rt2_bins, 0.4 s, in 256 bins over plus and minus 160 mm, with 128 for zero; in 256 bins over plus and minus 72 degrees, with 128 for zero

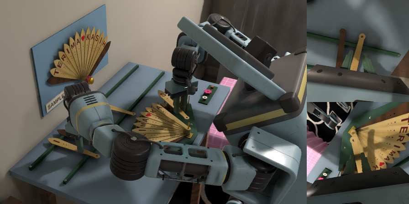R 413 -39 892, 1 0 -100, 57 82 0, 18. L 645 245 843, 0 -2 -100, 0 100 -2, 29. Base. Camera 45 1042 1700, 33 -75 -57, -91 -42 3

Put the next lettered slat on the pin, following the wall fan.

0 121 134 124 128 128 128 226 128 128 122 128 128 128 187 128 128 128
